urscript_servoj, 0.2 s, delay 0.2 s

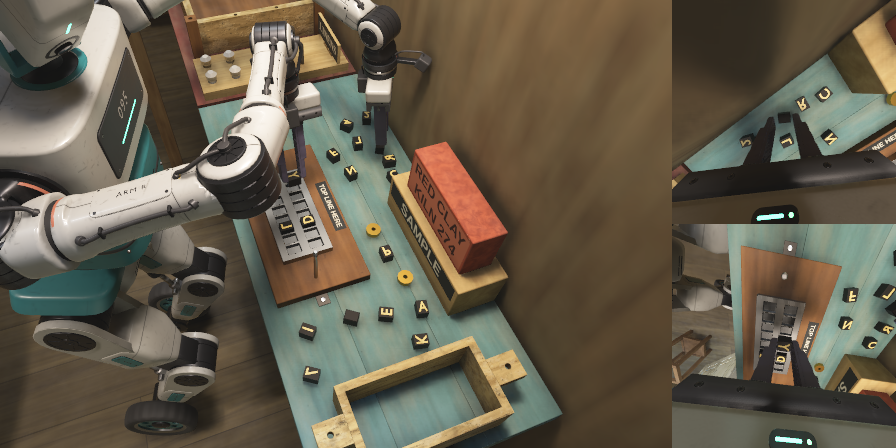R joints 104 -5 -95 85 100 -98 -22, 398 47 104, 8 -22 -97, 94 34 0, 25. L joints 107 29 -116 73 106 -71 30, 592 200 58, 12 -2 -99, -17 -98 0, 33. Torso joints 318. Base. Camera 437 -598 845, 4 57 -82, 100 -4 3
servoj([1.8195, -0.0845, -1.6618, 1.4780, 1.7401, -1.7042, -0.3766]) # right
rq_move(205) # right
servoj([1.8592, 0.5031, -2.0314, 1.2793, 1.8470, -1.2472, 0.5207]) # left
rq_move(189) # left
set_torso([0.318])
set_base([0.000, 0.000, 0.0000])

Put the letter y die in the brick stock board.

servoj([1.7768, -0.2346, -1.6829, 1.3375, 1.7205, -1.6783, -0.3463]) # right
rq_move(255) # right
servoj([1.8617, 0.5037, -2.0311, 1.2801, 1.8467, -1.2481, 0.5218]) # left
set_torso([0.317])
set_base([0.000, 0.000, -0.0002])
